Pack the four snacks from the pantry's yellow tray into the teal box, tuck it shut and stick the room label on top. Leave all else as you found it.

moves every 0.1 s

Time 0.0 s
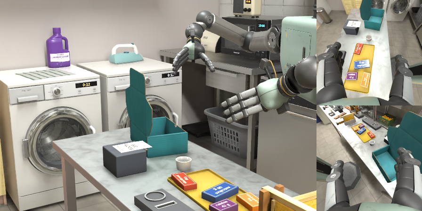C514 R535568684493552415400498507126t500425645i523574647m500574647r477574647e609553771 L563573547451556567584508554126t500576645i523426647m500426647r477426647e664568491

R501499500 L501499500
R501498500 L501498500
R501493500e500493500 L501493500e500493500
R501487500e500487500 L501487500e500487500
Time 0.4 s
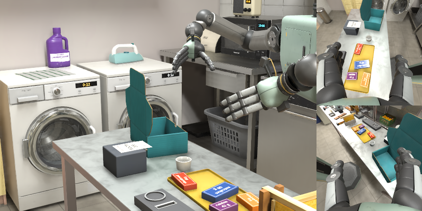C514 R535566684493552415400498507126t500425645i523574647m500574647r477574647e609551771 L563571547451556567584508554126t500576645i523426647m500426647r477426647e663567491

R502481500e500481500 L501481500e500481500
R502477501e500478500 L501477500e499478499
R501474501e499476500 L501474500e498477499
R501474500e499475500 L501474500e499477499
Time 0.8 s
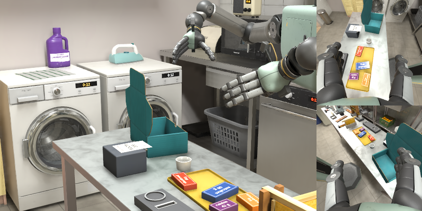C514 R535556684493552415400498507126t500425645i523574647m500574647r477574647e609542771 L562561547451556567584508554126t500576645i523426647m500426647r477426647e663558490

R501476500e500476500 L501476500e500477499
R501480500e500479500 L502480500e500479500
R501480500e500479500 L502480500e500480500
R502479500e500479500 L501479500e500480500
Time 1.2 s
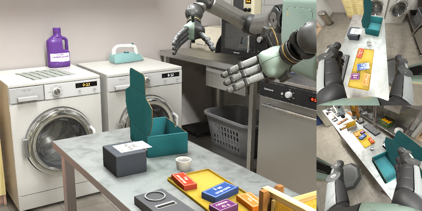C514 R535547684493552415400498507126t500425645i523574647m500574647r477574647e608533771 L563551547451556567584508554126t500576645i523426647m500426647r477426647e663548490

R502479500e500479500 L501479500e500479500
R501479500e500479500 L501480500e500479500
R501479500e500479500 L501480500e500479500
R501480500e500479500 L501480500e500479500
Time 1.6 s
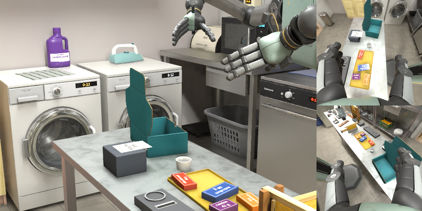C514 R535538684493552415400498507126t500425645i523574647m500574647r477574647e608524771 L563543547451556567584508554126t500576645i523426647m500426647r477426647e663539490

R501478500e500477500 L501477500e500478500
R501477500e500477500 L502477500e500478500
R502479500e500479500 L502479501e500479500
R502482500e501480500 L501483501e501480501
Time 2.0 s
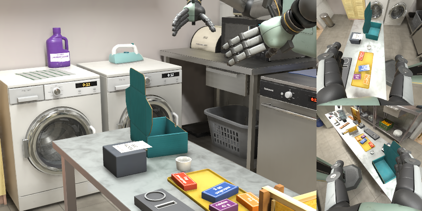C514 R535529684493552415400498507126t500425645i523574647m500574647r477574647e608515771 L563533547451556567584508554126t500576645i523426647m500426647r477426647e663530490

R501488501e501485500 L501488500e502484501
R501495501e500493500
Re501498500
hold
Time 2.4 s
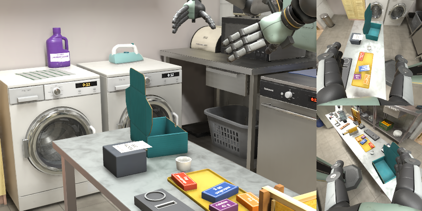C514 R535527684493552415400498507126t500425645i523574647m500574647r477574647e609511771 L563532547451556567584508554126t500576645i523426647m500426647r477426647e664526491

L501498500
hold
hold
B503494499
B509482497
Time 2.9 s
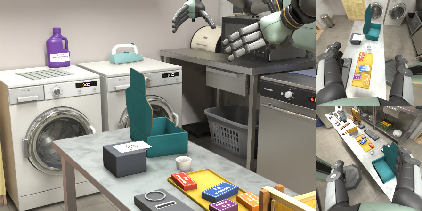C514 R535526685493553415400498507126t500425645i523574647m500574647r477574647e609511772 L562532548451556567584508554126t500576645i523426647m500426647r477426647e663526491

B516468494
B521458492
B525450491
B525449491
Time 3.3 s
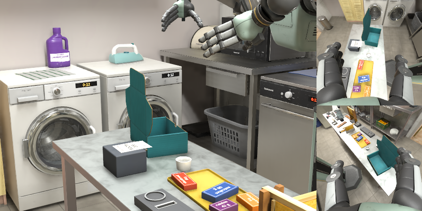C514 R523527707491552415401499510126t500425645i523574647m500574647r477574647e601511789 L547531569453556568585508552126t500576645i523426647m500426647r477426647e649525507

B525450491
B522455491
B517466493
B512477496
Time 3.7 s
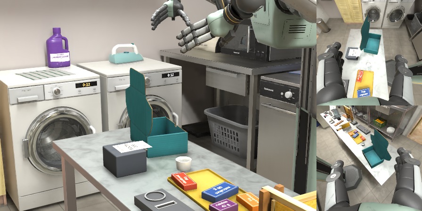C514 R514527727489552415401499512126t500425645i523574647m500574647r477574647e593511808 L534531589455557569586508550126t500576645i523426647m500426647r477426647e634526525

B505490499
hold
hold
hold
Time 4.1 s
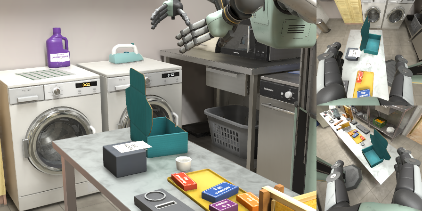C514 R514526726489553416401498512126t500425645i523574647m500574647r477574647e592511810 L535532588454556569586508550126t500576645i523426647m500426647r477426647e632526528

hold
hold
hold
hold
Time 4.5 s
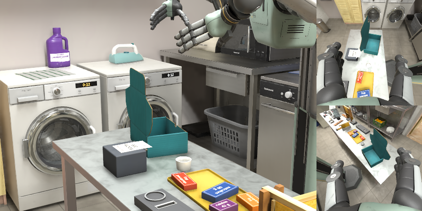C514 R513527728489552416401499512126t500425645i523574647m500574647r477574647e592510810 L534532589455556569586508550126t500576645i523426647m500426647r477426647e632526527

hold
hold
hold
R500500499499500500500
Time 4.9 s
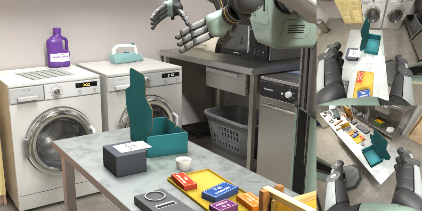C514 R514527727489552416401498512126t500425645i523574647m500574647r477574647e591511810 L534532589455556569586508550126t500576645i523426647m500426647r477426647e632526527

R497500497497500500500
R493500492493500501500
R489500488490499502500e496508498
R487500485487499502500
